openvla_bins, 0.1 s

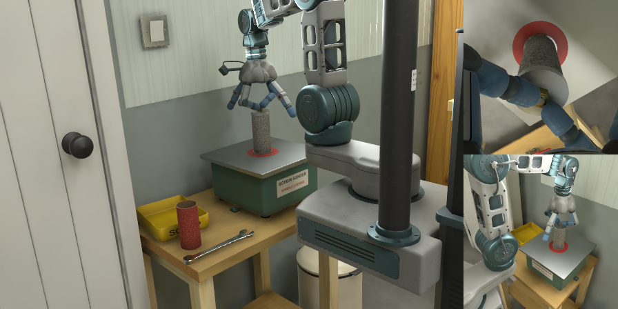R 83 -121 1338, 8 95 30, 69 -28 67, 9, tips 0 -14 128, 119 0 142, 0 14 127, -119 0 142. Camera 566, -8 -95 -30

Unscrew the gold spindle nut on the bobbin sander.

128 128 128 125 87 116 0 128 128 128 128 128 128 128 128 128 128 128 128
